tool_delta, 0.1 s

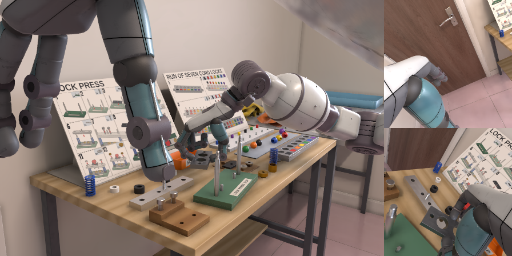R 32 317 899, -1 100 1, -99 -1 16, 23, tips 24 29 133, 25 87 135, 9 56 79. L -87 81 269, 0 100 0, 88 0 -47, 119, tips 22 14 152, 30 -130 154, 6 -130 154. Base. Camera 387, 0 24 97, 100 -2 0

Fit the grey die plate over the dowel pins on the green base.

R518460501501500518485t501511496i502489496m500500500 L500501499500500500500 B500500500
